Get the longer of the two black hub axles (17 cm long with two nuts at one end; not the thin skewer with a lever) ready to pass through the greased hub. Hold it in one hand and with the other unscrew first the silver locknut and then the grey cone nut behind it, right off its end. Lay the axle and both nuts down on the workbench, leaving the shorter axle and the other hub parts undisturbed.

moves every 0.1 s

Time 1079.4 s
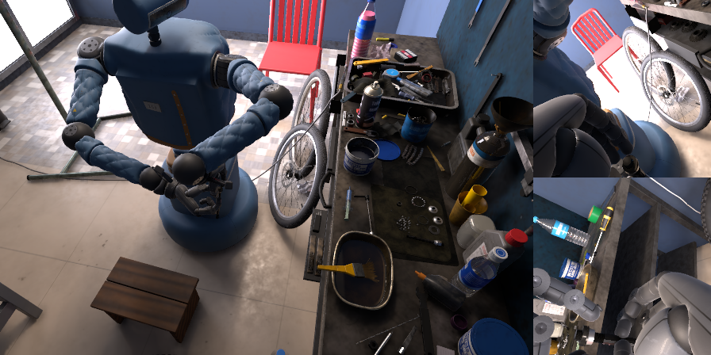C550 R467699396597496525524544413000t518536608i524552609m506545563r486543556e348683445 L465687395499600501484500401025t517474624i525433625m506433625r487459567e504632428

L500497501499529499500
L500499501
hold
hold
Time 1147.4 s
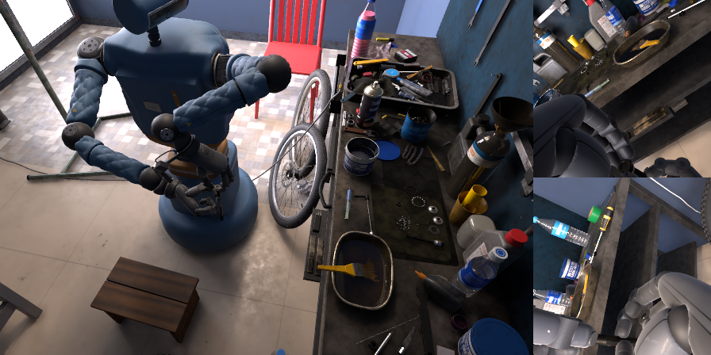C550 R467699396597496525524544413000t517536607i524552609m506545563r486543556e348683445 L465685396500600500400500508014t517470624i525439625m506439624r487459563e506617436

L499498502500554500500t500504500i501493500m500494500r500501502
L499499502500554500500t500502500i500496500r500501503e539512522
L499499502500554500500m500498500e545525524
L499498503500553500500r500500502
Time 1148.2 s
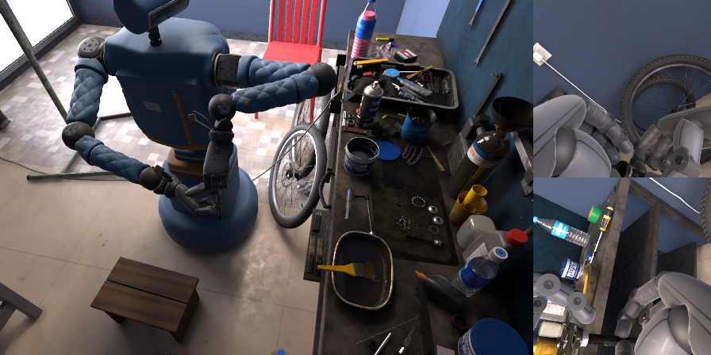C550 R467699396597496525524544413000t517536607i524552609m506545563r486543556e348683445 L465685396501600500511500599024t517474624i525433625m506433624r487460566e539638458

L501499501500540500500e511513514
L501499501500539500500
L500498501500538500500
L500498501500538500500
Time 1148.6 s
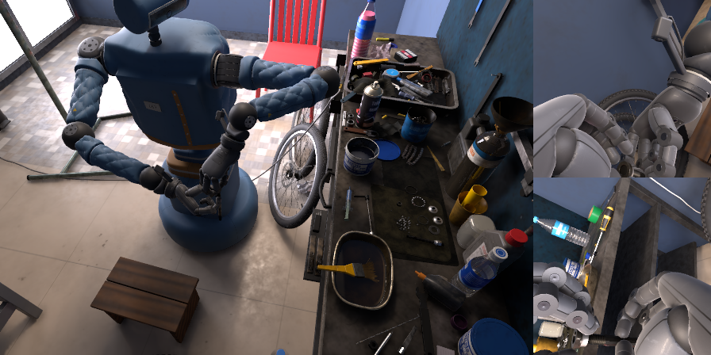C550 R467699396597496525524544413000t517536607i524552609m506545563r486543556e348683445 L465685396500600500571500571024t517474624i525433625m506433624r487460566e542642462

L500498501500538500500e495506487
L500499501500540499500e491510479
Re500501500 L500499501500543499500e486510474
L500499501500547500500
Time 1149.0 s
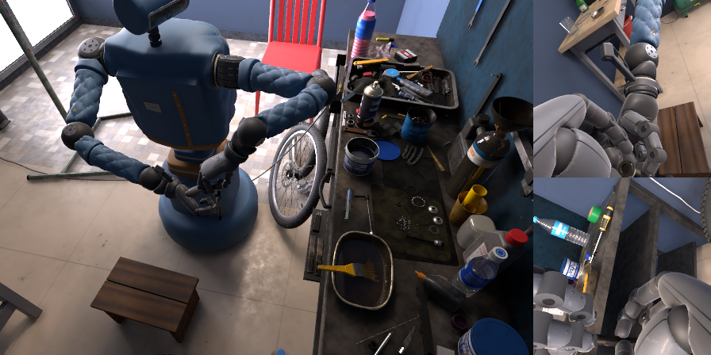C550 R467699396597496524524544413000t517536607i524552609m506545563r486543556e348682445 L466685396501600500599499517024t517474624i525433625m506433624r487460566e539646455

L500499502500551500500
L499499501500553500500
L499498500500554499500e463495463
L499498500499555499500e461491467
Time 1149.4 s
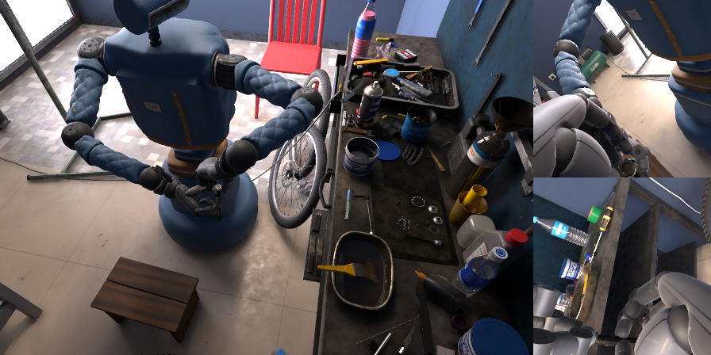C550 R467699396597496525524544413000t517536607i524552609m506545563r486543556e348682445 L466685396500600500581500441024t517474624i525433625m506433624r487460566e526645440

L499498501499555499500
Rt507515495 L499499501500552499500e462495474
L499499500500547499500e467484483
L500498500499544499500e470470490
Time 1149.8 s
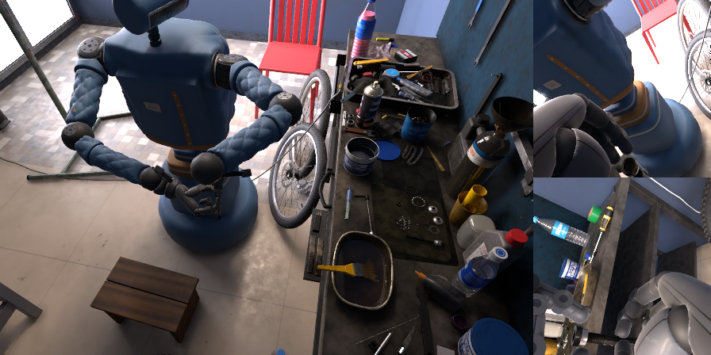C550 R467699396597496525524544413000t518536608i524552609m506545563r486543556e348682445 L465685396499600500516501401024t517474624i525433625m506433624r487460566e511641430

L500497501499546499500e468462496
L499498501499550499500e469463498
L499498501500537499500
L500498502500515499500
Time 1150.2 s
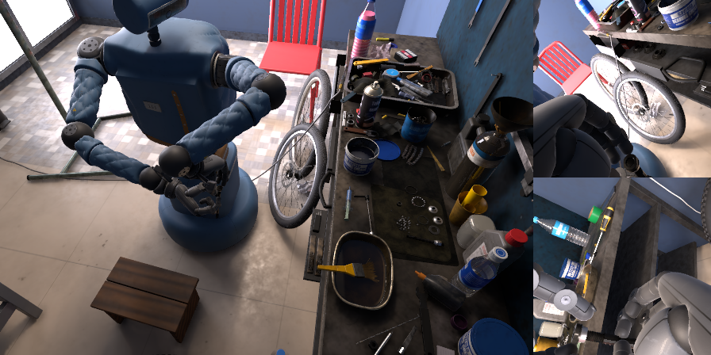C550 R466699396597496525524544413000t518536608i524552609m506545563r486543556e348682445 L465685395501600500452500412024t517474624i525433625m506433624r487460566e501627429

hold
hold
Lt500499500i500502500m500501500
L498498501500500501500t500495500i499506500m500505500e497498500
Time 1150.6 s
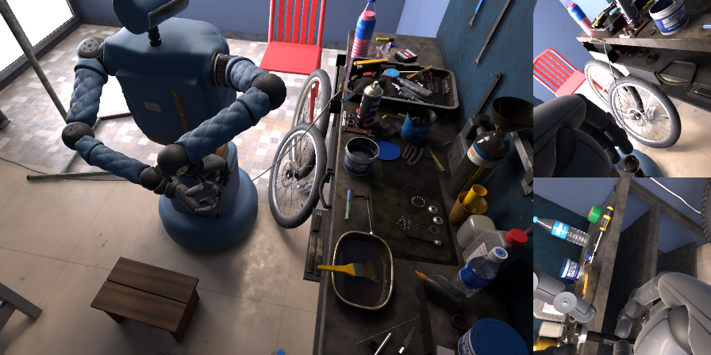C550 R467699396597496525524544413000t518536608i524552609m506545563r486543556e348682445 L466685396501600500450500413024t517474624i525433625m506433624r487460566e501627429

hold
L499498501500496500500t500495500i500505500m500505500
L500499502500477500500t500499500i500502500m500500499
L500499502500456500500t500495499i500504499m500501499r500500499e510506502
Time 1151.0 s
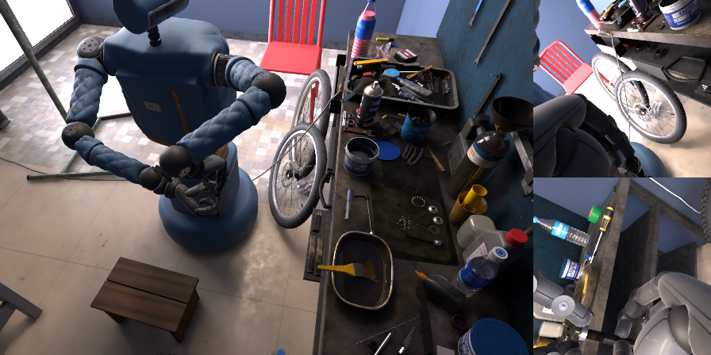C550 R466699396597496525524544413000t519536608i524552609m506545563r486543556e348682445 L465685396500600500464500407014t517469624i525438625m506438624r487460566e502627429

L501499502500447500500t501489496i500506497m500504498r500500497
L500498502500446500500t502486495i499507497m500506498
L500498502500446500500r500500497e534516514
L500498502500446500500t503487496i499509497m500505498r500500497
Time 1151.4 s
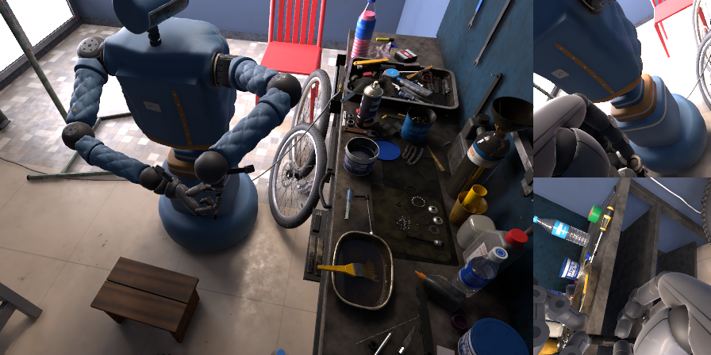C550 R467699396597496525524544413000t518536608i524552609m506545563r486543556e348682445 L465685395500600500543500410005t516463621i525441624m506443622r487460563e514631434

L500499503500446501500i499509497e541518525
Rt505516493 L500498504499446501500t502494498i500504499m500501500r500500497
L500499503500446500500t502500500i500500501m500499501r500500497
L500499503500447500500t502499500i500501500m500500501
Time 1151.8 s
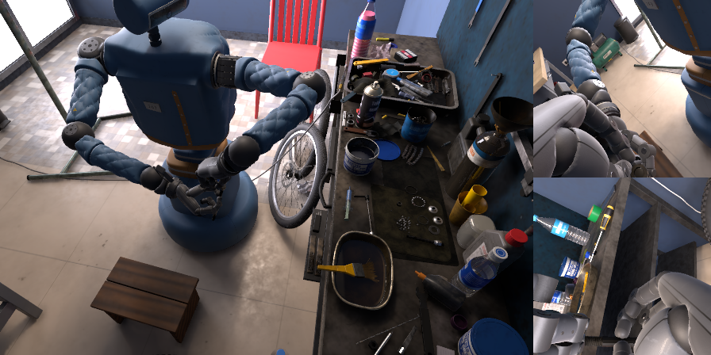C550 R467699396597497525524544413000t518535608i524552609m506545563r486543556e348682445 L465685396500600499592500461000t516455619i524445623m506445621r487460561e531637447

L500499503500452500500t501512505i500495502m500496503r500500506e525506531
L499499503500472501500t501514505
Lr500500507
Lt502509502
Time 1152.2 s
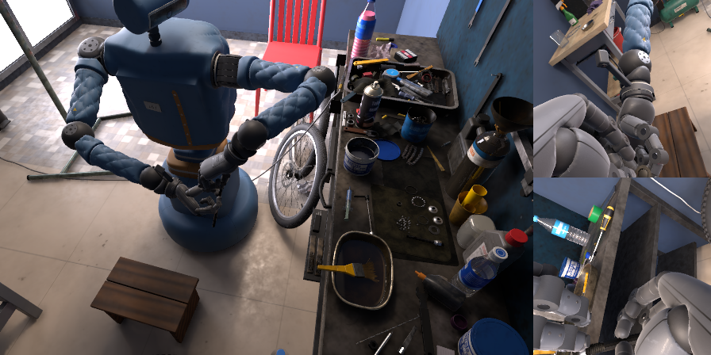C550 R467699396597497525524544413000t516536608i524552609m506545563r486543556e348682445 L465684396499600500599501516008t515466623i525441625m506441624r487460566e538638456

Lt502506502m500499500
Lt503503501
R500498503500500500500 L499498501t503504500i500496500m500496500
Lt502506499i501493500m500493500
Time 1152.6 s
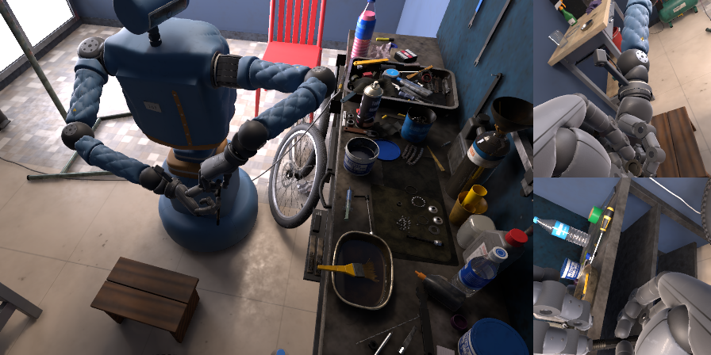C550 R467699396597496525524544413000t516536607i524552609m506545563r486543556e348683445 L465685396500600500599500515016t517473625i525440625m506440624r487460567e538638456

Lt501506499
hold
L499498502500506499500t500501499i500498500
L500498502500524499500t499497500
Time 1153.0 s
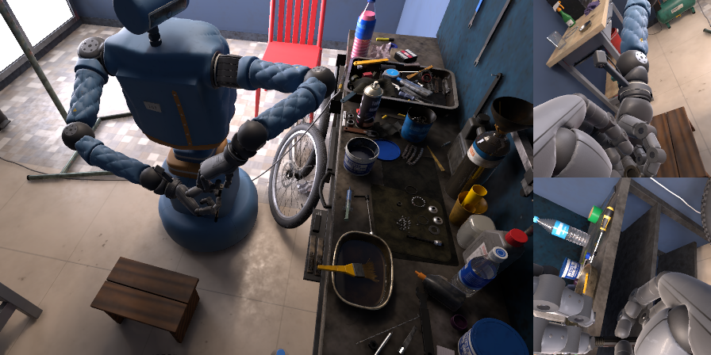C550 R467699396597496525524544413000t517536608i524552609m506545563r486543556e348683445 L465685396500600500599500514028t518478624i525434625m506433625r487460567e537638455

L500499501500541500500t499496500
L499499500500548500500t499496500e470494466
L499499500500549500500
L500498501500549500500e464495468
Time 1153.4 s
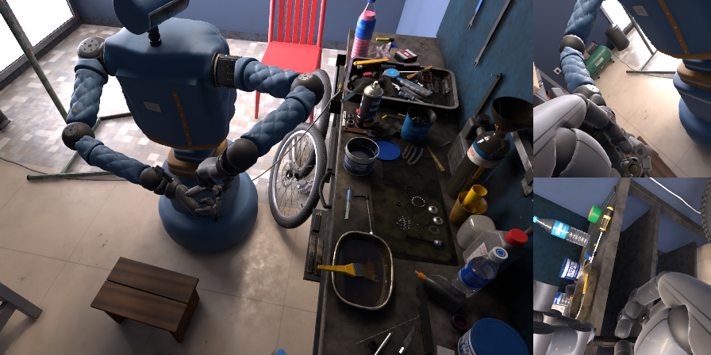C550 R467699396597496525524544413000t517536608i524552609m506545563r486543556e348683445 L466685396500600500584500446025t517474624i525433625m506433625r487460567e526636442

L500499502500549500500
L499498501499549500500e464496474
L499498501499549499500
L500498501499549499500e469497482
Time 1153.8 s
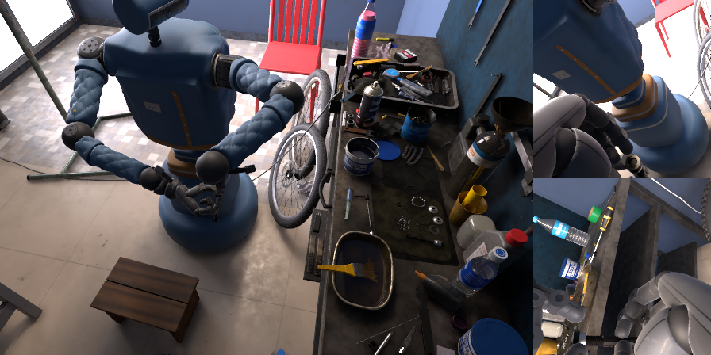C550 R467699396597496525524544413000t517536608i524552609m506545563r486543556e348682445 L466684396500600500525500403025t517474624i525433625m506433625r487460567e512635432

L499499501500548499500e471489488
L499499501500548499500e472477495
R499497504 L499498502500543500500e478477499
L499498502500524500500
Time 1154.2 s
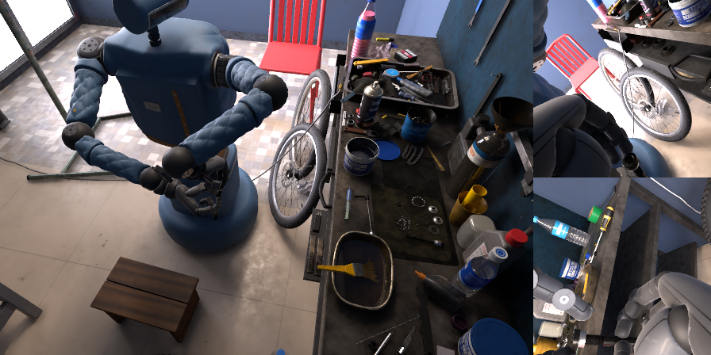C550 R467699396597496525524544413000t518536608i524552609m506545563r486543556e348682445 L466685396500600500455500410025t517474624i525433625m506433625r487460567e502627429

hold
hold
L499498501
Lt500496500i500504500m500504500
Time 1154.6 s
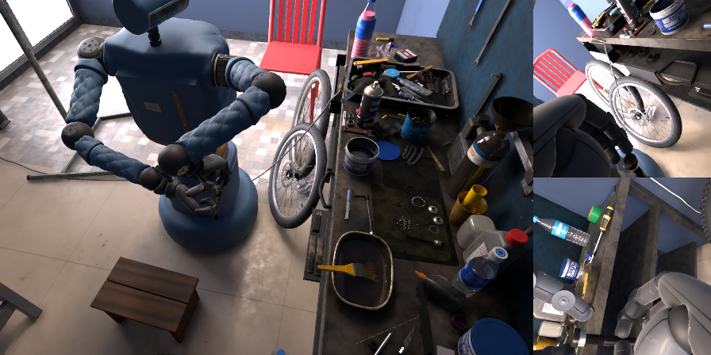C550 R467699396597496525524544413000t518536608i524552609m506545563r486543556e348682445 L466685396500600500450500413025t517474624i525432625m506433625r487460567e501626429

L499499501t500495500i500501500m500505500
L499500501499500500500m500505500
Lt500495500m500504500
L499498502500493500500t500497499i500504499m500501499
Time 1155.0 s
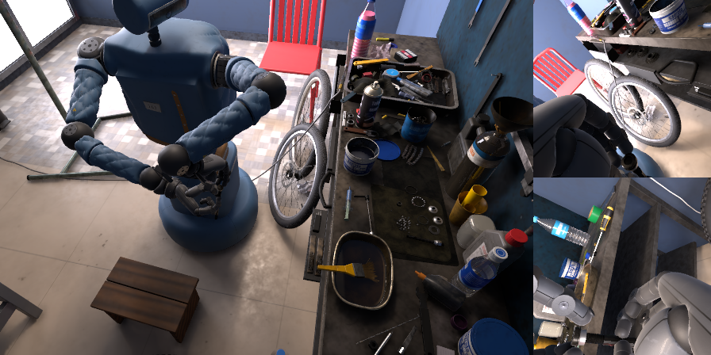C550 R467699396597496525524544413000t518536608i524552609m506545563r486543556e348682445 L466685395500600500450500413017t517469624i525433625m506439625r487460567e501626429

L499498502500473500500t501488496i499509498m500505498r500500498e503502501
L500499502500454500500t502481493i499513497m500508496r500500497
L501498502500447500500t502481492i499512496m500509496
L500498502500446501500t502484494i499513496r500500497
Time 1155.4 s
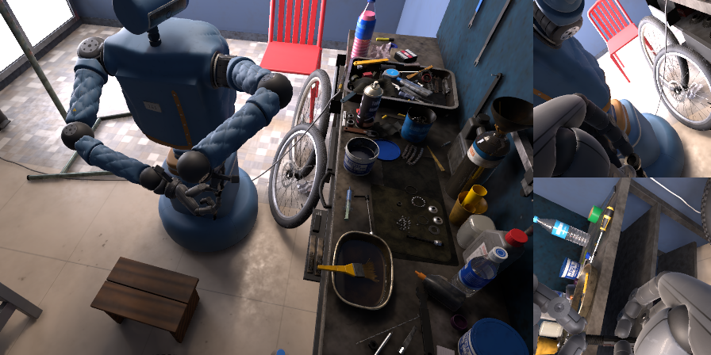C550 R467699396597496525524544413000t518536608i524552609m506545563r486543556e348682445 L466685396500600500507500400002t516460621i525437624m506446621r487460564e507628431

L500498502499446500500t503489496m500503499r500500497e535514516
L500499503500446500500t502495499i500506499m500501500e540521520
L500499503500446501500t501497500i500503500r500500497
L501499502500446500500t500512505i500496502m500493504r500500499
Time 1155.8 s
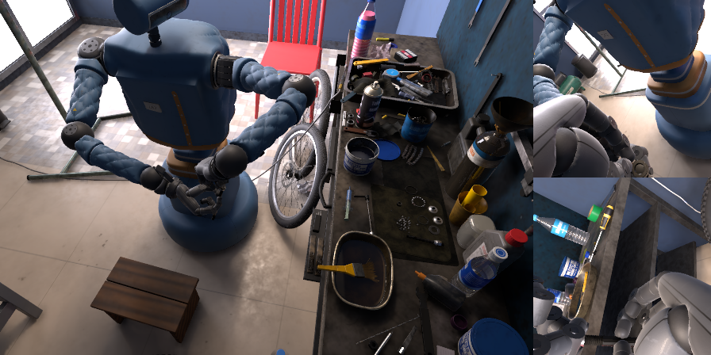C550 R467700396597497525524544413000t518536608i524552609m506545563r486543556e348682444 L465685396500600500578500438000t517454619i524444623m506446621r487460561e524635441

L500498503500446500500r500500506
L500499503500451500500t500514504r500500506e529507532
L501500503500473500500t501514504r500500505
L500500503500493500500t502514503
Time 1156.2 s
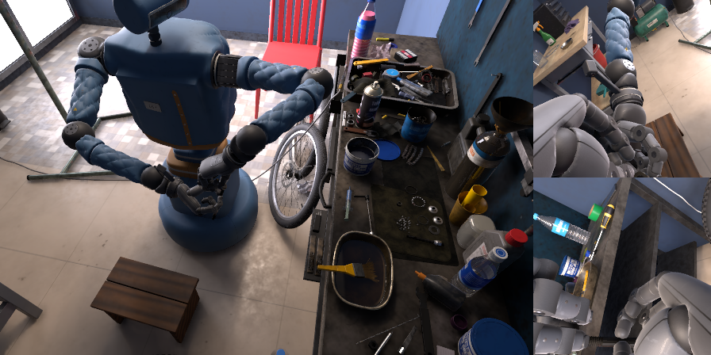C550 R468699397597497525524543413000t518535609i524552609m506545563r486543557e349682445 L465684396500600500600500499004t515460622i525440624m506440625r487460566e535638453

Lt503514503
Lt503513502
Lt503507501
Lt502501501
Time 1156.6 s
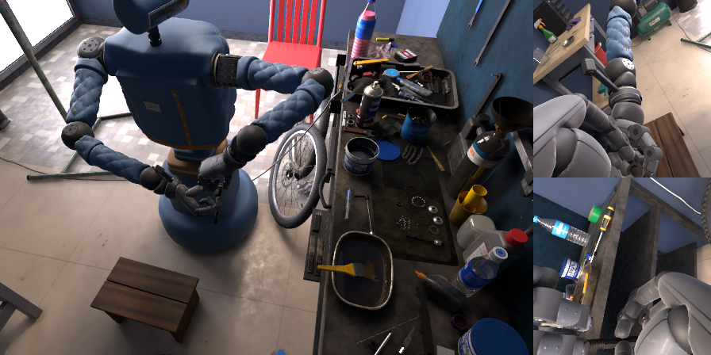C550 R467699396597497525524543413000t517536608i524552609m506545563r486543556e348682445 L465685396500600500600500499018t517474625i525440624m506440625r487460566e536638453

Lt501498500
Lt501499500i500496500m500497500
Lt501503499i501493500m500493500
Lt500503499
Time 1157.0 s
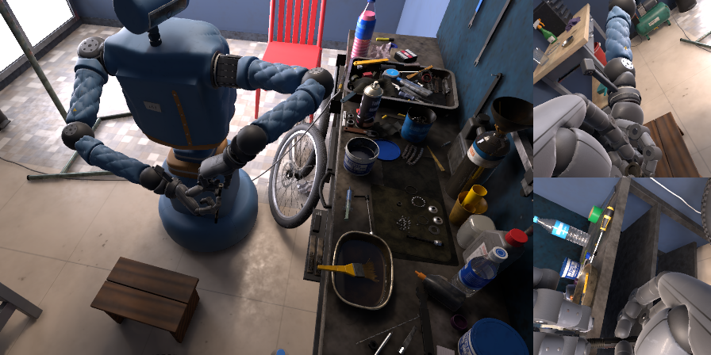C550 R467699396597496525524544413000t517536608i524552609m506545563r486543556e348682445 L466685396500600500600500499022t518475625i525437624m506437625r487460566e536638453

Lt500502499
L499498501500502500500t499498499i500498500
L499498501500517500500t499497499
L500498501500535500500t499496499
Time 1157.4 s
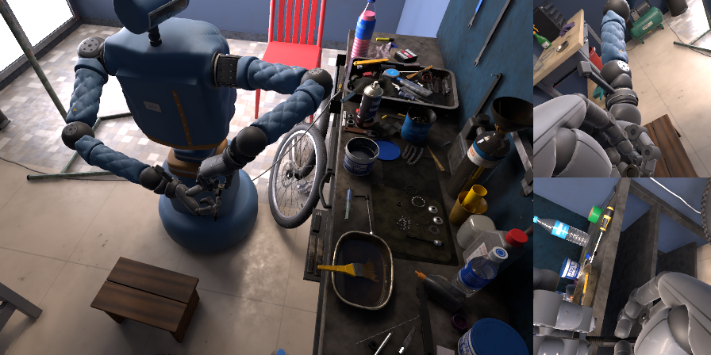C550 R467699396597496525524544413000t517536608i524552609m506545563r486543556e348682445 L466685396500600500599500488027t518476624i525433624m506433625r487460566e534638451

L499499501500544500500t499497500e471494469
L499499501500545500500
L499498501499545500500
L499498501499545500500e465496473
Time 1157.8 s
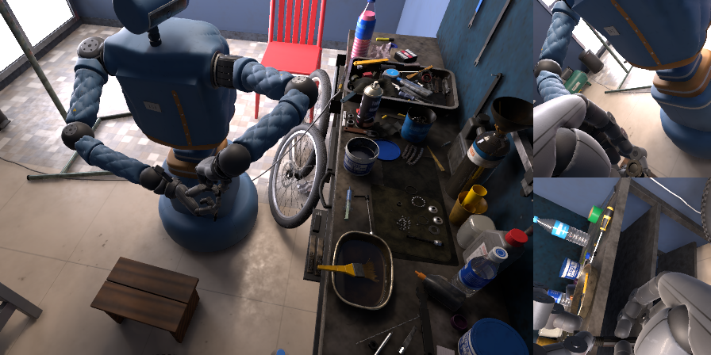C550 R467699396597496525524544413000t517536608i524552609m506545563r486543556e348682445 L466685396499600500569500428024t517474624i525433624m506433625r487460566e522636438

L499498500500545499500
L499498500500545499500
L499499501500545499500e471498484
L500499501499545500500e473489489
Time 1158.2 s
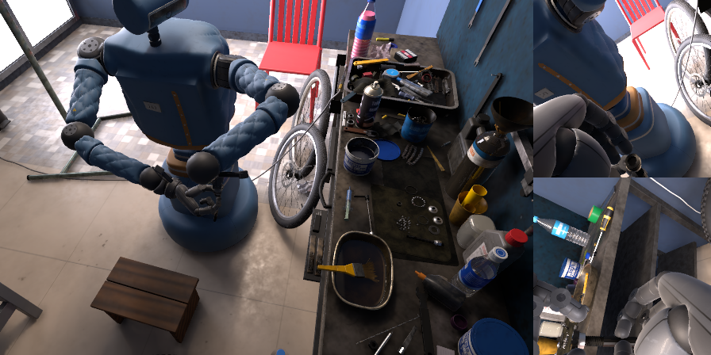C550 R467699396597496525524544413000t517536608i524552609m506545563r486543556e348682445 L466685396500600500516500401024t517473624i525433624m506433625r487460566e509635430

L499498501499545500500e475480495
L498498501500543500500e477478498
L499498501500528499500
hold
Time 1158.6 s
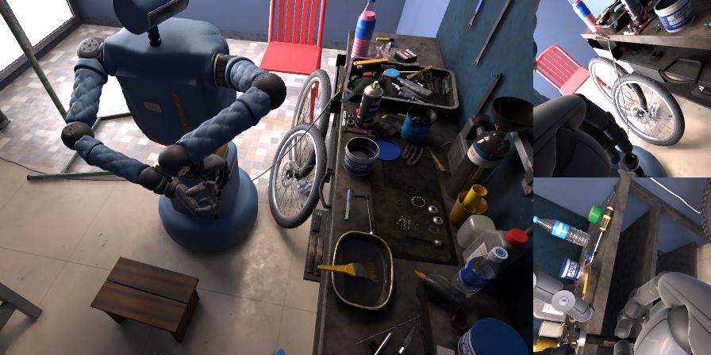C550 R467699396597496525524544413000t518536608i524552609m506545563r486543556e348682445 L465685396500600500453500412024t517473624i525432624m506433625r487460566e501627429

L500499501500501500500
Le496497500
Li500501500
L498498502
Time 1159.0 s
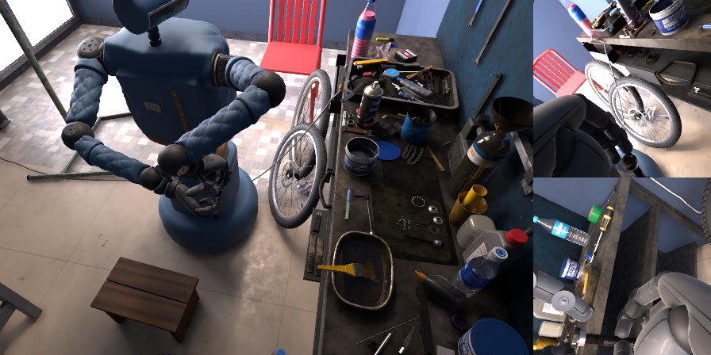C550 R467699396597496525524544413000t518536608i524552609m506545563r486543556e348682445 L466684395500600500450500413024t517473624i525432625m506433625r487460566e501626429

Lt500498500i500500501m500503500
Lt500495500i500499500m500506500
L499499502
L499499502499500501500t500495500m500505500
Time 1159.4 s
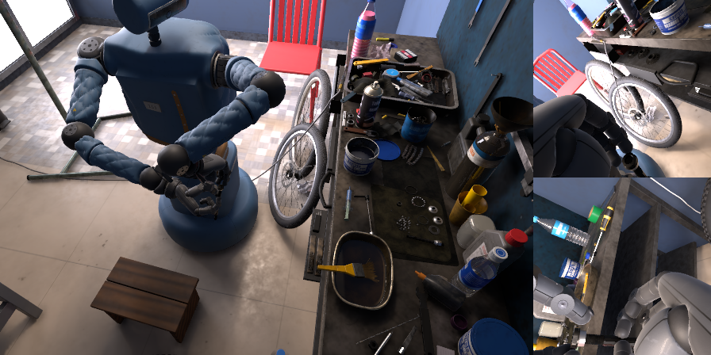C550 R467699396597496525524544413000t518536608i524552609m506545563r486543556e348682445 L466685396500600500450500413019t517470624i525431625m506438625r487460566e501626429

L499498502499497501500t500498499i500504499m500502499
L499498502500479500500t501490497i499509499m500505498r500500498
L500498502500458500500t502481493i499513497m500509495r500500497
L500499501500448500500t503477491i499514496m500511495e516505506
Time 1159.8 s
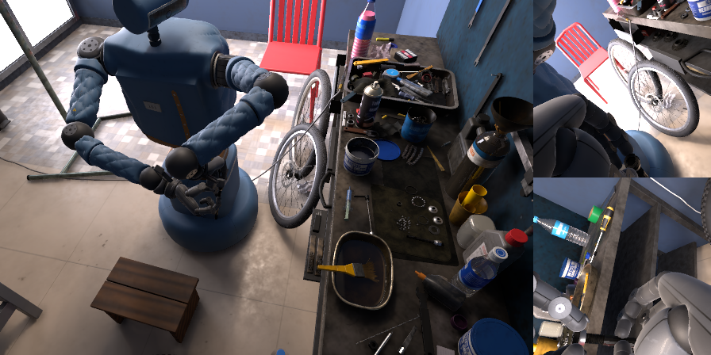C550 R467699396597496525524544413000t518536608i524552609m506545563r486543556e348682445 L465685396500600499481499402006t517462622i525436624m506443623r487460565e504628430

L500499502500446500500t502485494i499510497m500506497r500500497e524510508
L500498502500446500500t502491497r500500497
L501499502500446501500t501498500m500502500e538518518
Rt504516493i499481482 L500499502500446501500t500501501i500502500m500500501r500500497e541520524
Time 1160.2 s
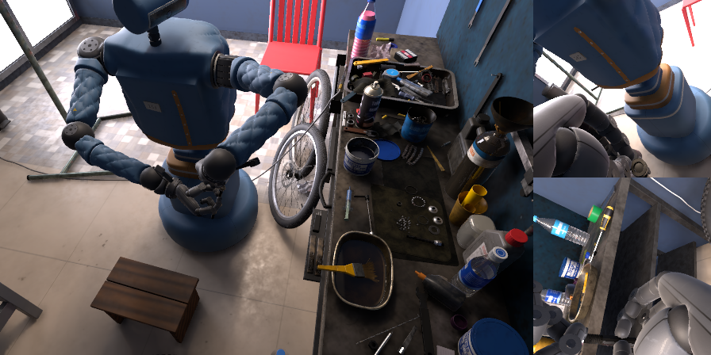C550 R467699396597497525524544413000t518536608i524552609m506545563r486543556e348682445 L465685396500600499559500419000t518452618i525442623m506447621r487460561e518632437

L500499503500446500500t499515505i500498502m500493503r500500505
L500498503500454500500i500498502m500493503
L500498503500476501500t500516505
Lt501515504
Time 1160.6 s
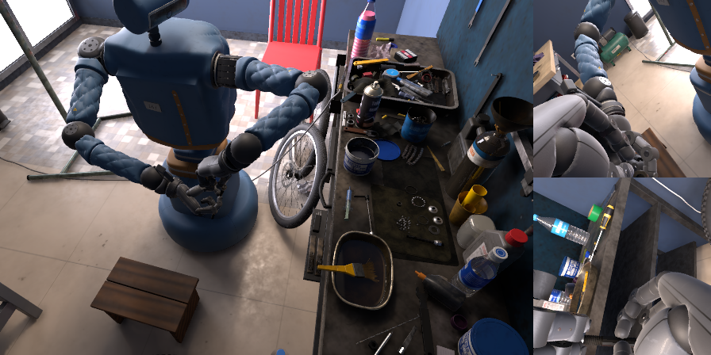C550 R467699397597497525524544413000t518536608i524552609m506545563r486543556e348682445 L465684396499600500595501469002t516459621i525440625m506441624r487460566e531637447

L501501501t502514504
Lt502514504
Lt503510503
Lt503504501
